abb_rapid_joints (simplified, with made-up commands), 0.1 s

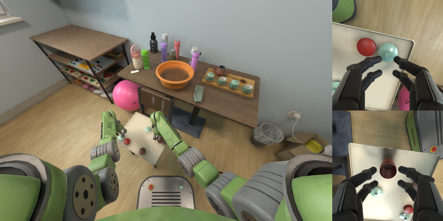R joints -32 7 35 46 146 106 18, 472 51 561, 0 0 -100, -94 34 0, 48, tips 18 -32 147, 18 32 147, -18 32 147, -18 -31 147. L joints 23 12 31 34 152 93 21, 511 382 514, 0 0 -100, 31 95 0, 25, tips 18 21 147, 18 -21 147, -18 -20 146, -18 20 147. Torso joints 543. Base. Head 0 53. Camera 107 2 1381, 60 0 -80, 0 -100 0
T_ROB_R: MoveAbsJ [-32.4,6.6,35.2,45.9,146.3,106.2,18.5], v10, fine, tool0;
T_ROB_R: g_MoveTo 47.7;
T_ROB_R: Set_thumb [18.3,-31.7,146.8];
T_ROB_R: Set_index [18.4,32.0,146.8];
T_ROB_R: Set_middle [-18.4,31.9,146.8];
T_ROB_R: Set_ring [-18.4,-31.4,146.8];
T_ROB_L: MoveAbsJ [23.0,12.2,31.2,34.1,152.2,92.6,21.5], v10, fine, tool0;
T_ROB_L: g_MoveTo 25.3;
T_ROB_L: Set_thumb [18.3,20.6,146.9];
T_ROB_L: Set_index [18.4,-20.7,146.6];
T_ROB_L: Set_middle [-18.4,-20.2,146.2];
T_ROB_L: Set_ring [-18.4,20.1,146.6];
Set_torso [543.0];
Set_base [0.0,0.0,0.0];
Set_head [0.0,53.2];

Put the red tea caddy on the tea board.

T_ROB_R: MoveAbsJ [-32.5,7.6,33.6,45.2,147.2,104.3,19.5], v80, fine, tool0;
T_ROB_R: Set_thumb [18.3,-31.2,146.7];
T_ROB_R: Set_index [18.4,31.2,146.8];
T_ROB_R: Set_middle [-18.4,32.0,146.8];
T_ROB_R: Set_ring [-18.4,-32.1,146.7];
T_ROB_L: MoveAbsJ [23.1,13.8,28.9,33.1,153.1,90.4,22.3], v100, fine, tool0;
T_ROB_L: Set_thumb [18.3,20.2,146.6];
T_ROB_L: Set_index [18.4,-20.6,146.6];
T_ROB_L: Set_ring [-18.4,19.7,146.6];
